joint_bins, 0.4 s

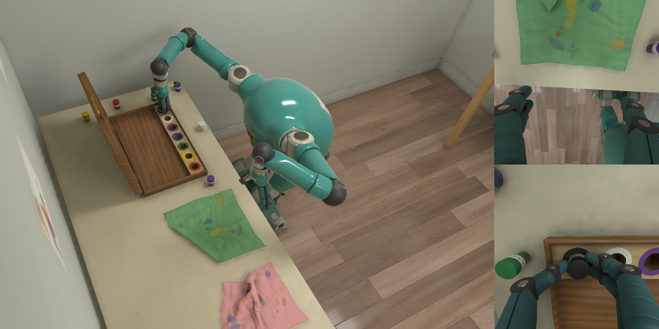R joints 119 98 -67 116 107 -96 -45, 466 -323 44, 0 0 -100, -4 100 0, 24, tips 0 -20 146, 12 20 146, -12 22 147. L joints -54 105 124 121 -59 110 -41, 343 353 142, 0 0 -100, 0 -100 0, 126, tips 0 75 145, 12 -74 147, -12 -74 147. Torso joints 241. Base. Camera 940 1166 1554, -35 -52 -78, -88 47 8

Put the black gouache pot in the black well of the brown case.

133 127 133 123 132 118 127 67 128 124 128 128 132 128 128 132 128 128 128 128 128 128 128 128 255 128 128 128 128 128 128 128 128 128 128 128 128 128
